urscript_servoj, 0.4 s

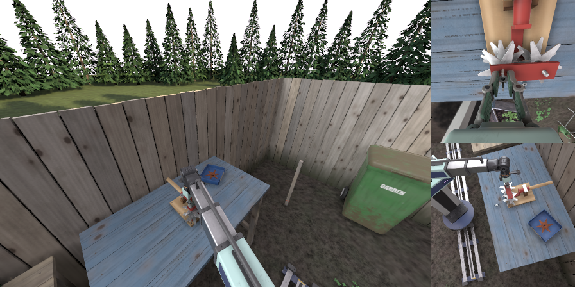R joints -43 94 111 110 0 -94 -17, 551 459 136, 0 0 -100, 86 -51 0, 17. Torso joints 663. Base. Camera 43 192 840, 85 21 -48, 24 -97 0
servoj([-0.7419, 1.6461, 0.111, 0.110, -0.0013, -1.6469, -0.2971])
rq_move(211)
set_torso([0.663])
set_base([0.000, 0.000, 0.0000])

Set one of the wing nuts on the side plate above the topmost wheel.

servoj([-0.7418, 1.6445, 0.111, 0.110, -0.0010, -1.6450, -0.2972])
rq_move(160)
set_base([0.000, 0.000, 0.0001])
